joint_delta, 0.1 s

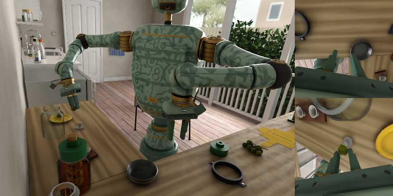R joints 78 84 -103 112 -96 59 -2, 349 -355 914, 5 40 -91, 9 -91 -40, 24. L joints 80 55 -87 116 -134 104 -105, 411 241 982, 0 0 -100, 72 -70 0, 35. Torso joints 385. Base. Camera 962 420 1304, -83 -46 -32, -50 86 7

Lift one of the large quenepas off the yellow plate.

R524459445529569390457497 L486485513486510501545500 B500500500
